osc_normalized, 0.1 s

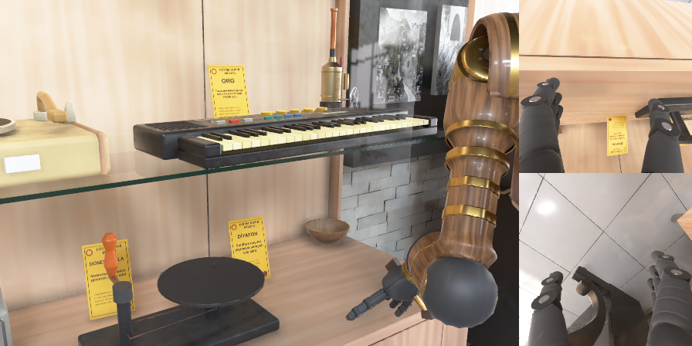R 578 -237 469, 0 0 -100, 0 100 0, 126, tips 0 -75 145, 23 74 147, 0 74 147, -23 74 147. L 265 384 605, 32 50 -81, -73 67 12, 126, tips 0 76 145, 23 -74 147, 0 -74 147, -23 -75 146. Camera -799 447 1182, 95 19 -23, 20 -98 0

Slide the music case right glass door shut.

[0.000, 0.000, 0.000, 0.000, 0.000, 0.000, -1.00, 0.000, 0.000, 0.000, 0.000, 0.000, 0.000, 0.000, 0.000, 0.000, 0.000, 0.000, 0.000, 0.094, -0.086, -0.008, -0.057, -0.005, -0.022, -1.00, 0.000, 0.000, 0.000, 0.000, 0.000, 0.000, 0.000, 0.000, 0.000, 0.000, 0.000, 0.000]
